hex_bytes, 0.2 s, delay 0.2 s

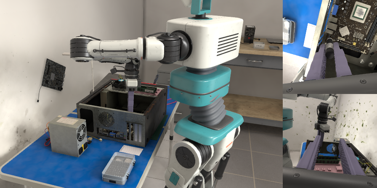R 122 386 1603, -49 -1 -87, -87 0 49, 42. L -46 577 1200, -3 99 -11, -10 11 99, 17. Base. Camera 739, 0 38 93, 100 -1 0

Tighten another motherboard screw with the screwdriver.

800800800800800800AB37FF80381C800800800FF8800800800
